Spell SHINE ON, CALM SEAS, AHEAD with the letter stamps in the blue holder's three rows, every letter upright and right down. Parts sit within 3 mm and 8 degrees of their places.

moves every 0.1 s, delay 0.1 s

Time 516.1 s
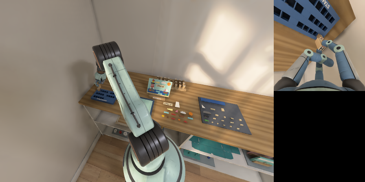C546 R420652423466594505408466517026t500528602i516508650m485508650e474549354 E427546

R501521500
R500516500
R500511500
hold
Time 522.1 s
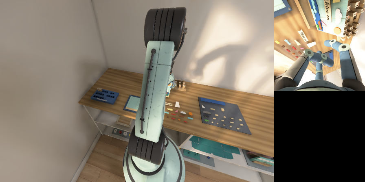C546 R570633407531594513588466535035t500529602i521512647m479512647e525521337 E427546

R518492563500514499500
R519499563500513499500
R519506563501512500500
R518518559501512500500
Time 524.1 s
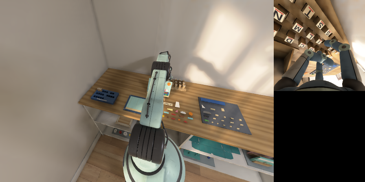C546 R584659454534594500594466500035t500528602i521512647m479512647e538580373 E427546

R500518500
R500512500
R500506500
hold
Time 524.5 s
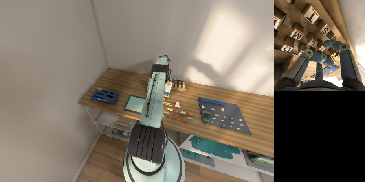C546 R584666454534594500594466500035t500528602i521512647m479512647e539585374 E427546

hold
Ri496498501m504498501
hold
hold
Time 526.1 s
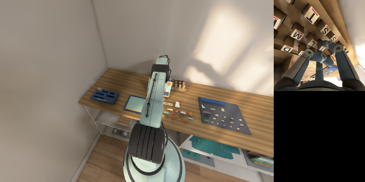C546 R584665454534594500594466500026t500528602i516508651m485509651e539584374 E427546

R500476500
R500465499500499500500
R499455494500496500500
R497449489500493500500
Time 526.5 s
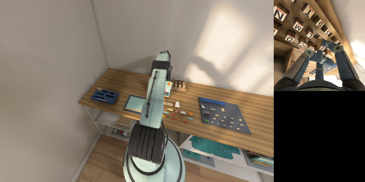C546 R584651453534594501594466503026t500528602i516507651m485510651e538573372 E427546

R494445480500490500500
R491446471499488500500
R488455459499487500500
R485467449499487500500
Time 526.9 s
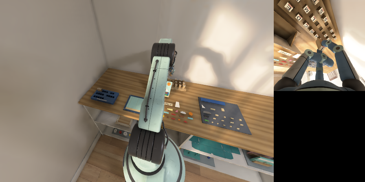C546 R581631444534594507592466517026t500528602i516507651m485510651e534551363 E427546

R483481442499487500500
R482492439499486500500
R481503439499485501500
R481511439499485501500
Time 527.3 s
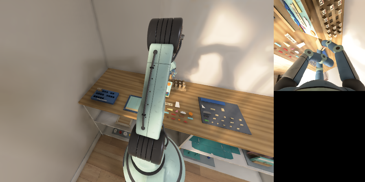C546 R573624419532594514586465536026t500528602i515507651m485510651e527525342 E427546

R483520441499485500500
R482529446498484500500
R476536456498481501500
R468539467499477501500
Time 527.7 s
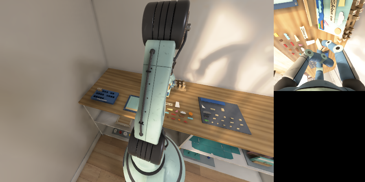C546 R565634395528594521575465556026t500528602i515507651m485510651e522515327 E427546

R455532483499472500500
R445521497499469500500
R445512504499470500500
R451507508500473501500
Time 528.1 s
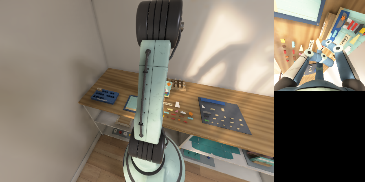C546 R545646389517594530545465583026t500528603i515507651m485510651e518514326 E427546

R453504510500473501500
R450502513500472501500
R446500515500470501500
R443499518500468501500
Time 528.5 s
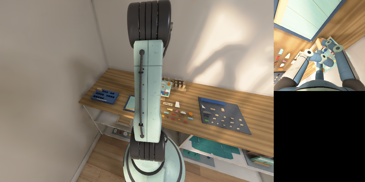C546 R523648393504594534508466594026t500529602i515507651m485510651e512515328 E427546

R439498520499466501500
R437498520499466501500
R436498520500466502500
R436499520500467502500
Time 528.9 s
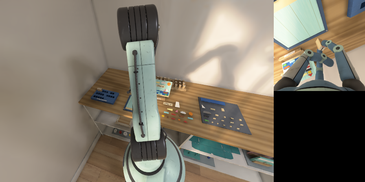C546 R498648400488594531462467586026t500528602i515507651m485510651e505517331 E427546

R435498521500468502500
R435499521500470501500
R436499520500472501500
R435499519500473502500
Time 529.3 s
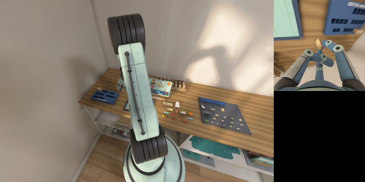C546 R470648408475594522427467560026t500529602i515507651m485510651e496523338 E427546

R436499519500475502500
R437499519500476501500
R439499518500478501500
R447499516500482501500
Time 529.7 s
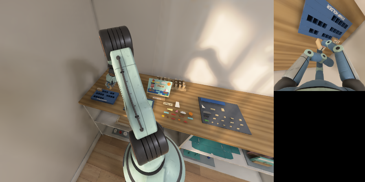C546 R440648417468594510409467526026t500528602i515507651m485510651e483535347 E427546

R458499513500487501500
R470499509500492501500
R481500505500495501500
R491500503
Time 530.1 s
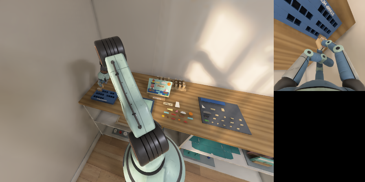C546 R426647421467594505407466512026t500528602i515507651m485510651e477543351 E427546

R497500501
hold
hold
R499502500500501500500
R499504500500503500500
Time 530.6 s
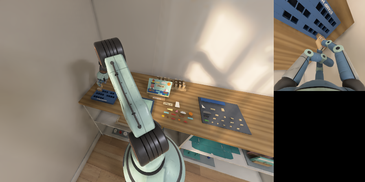C546 R425648421466594505407466512026t500529602i515507651m485510651e477543351 E427546

R500506500499507500500
R500508499499510499500
R500513500499509499500
R500517500499507499500
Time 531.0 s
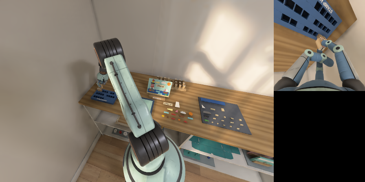C546 R425650421467594507408467521026t500528602i515507651m485510651e476544351 E427546

R500519500499505500500
R500519500500502500500
R500516500
R500511499
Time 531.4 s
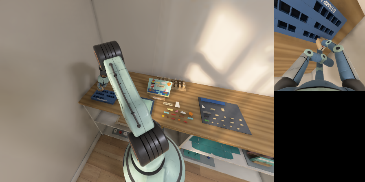C546 R425658421468595508410467528026t500529602i515507651m485510651e475547353 E427546

R500505500
hold
hold
hold
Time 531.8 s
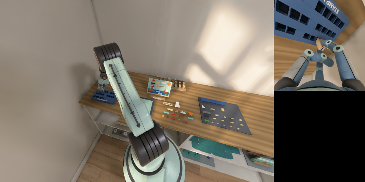C546 R425661421469595508410467528026t500528602i515507651m485510651e474549354 E427546

R500502500
R500504500499500500500
R500506500
R501507500
R500506500
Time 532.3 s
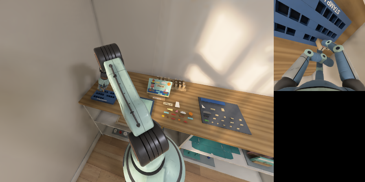C546 R425663421469595508410468528026t500528602i515507651m485510651e474551355 E427546

R500505500
hold
hold
hold
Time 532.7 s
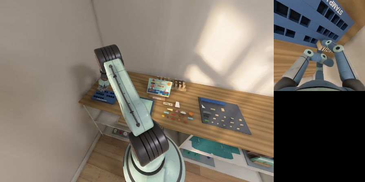C546 R425665421469595508410468528026t500528602i515507651m485510651e474551355 E427546

hold
Ri505503500m497501500
Ri508505500m496502500
Ri507505499m494503500
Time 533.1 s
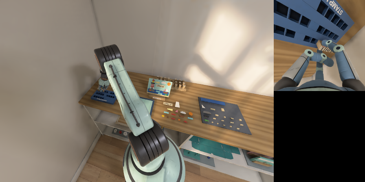C546 R425665421469595508410468528028t500528602i517508651m484510651e474551355 E427546

Ri504503499m497502499
Ri500501498m497501498
Ri499500498m498501498
Ri499501498m498500498
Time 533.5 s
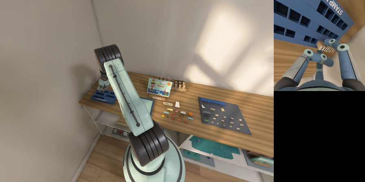C546 R425665421469595508410468528035t500529602i522511649m480512649e474551355 E427546

Rm499500498
Ri500501499
Rm500500499
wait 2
R500494500
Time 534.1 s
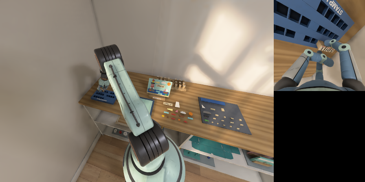C546 R425665421469595508410468528035t500529602i521512647m479512647e474551355 E427546

R501487500
R505477498500502500500
R512469496500506500500
R529471492500511500500
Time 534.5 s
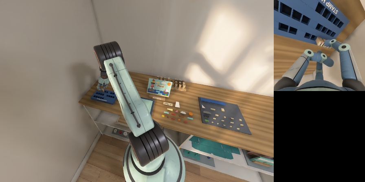C546 R427657420469595508410468530035t500528602i521512647m479512647e475548353 E427546

R546480487500516500500
R557489484500520500500
R562496482500523499500
R565499481500525499500
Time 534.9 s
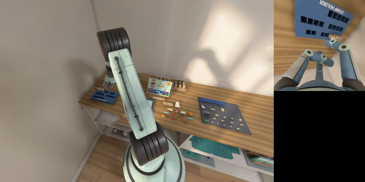C546 R447650415472594517421467552035t500529602i521512647m479512647e484533346 E427546

R564500481500526500500
R564501481500528500500
R564501482499530499500
R564501482499532499500
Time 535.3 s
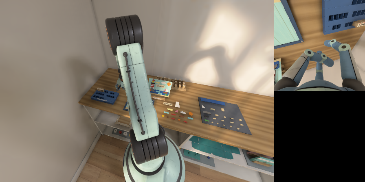C546 R475650407480594527449467579035t500528602i521512647m479512647e495523338 E427546

R564501482500533499500
R564501482500534499500
R564501482500535499500
R558501484500532499500
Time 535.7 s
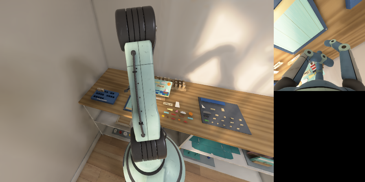C546 R504649399496594533493467594035t500528602i521512647m479512647e503518332 E427546

R552501486500529499500
R549501488500528499500
R550500489500529499500
R552498491500529499500
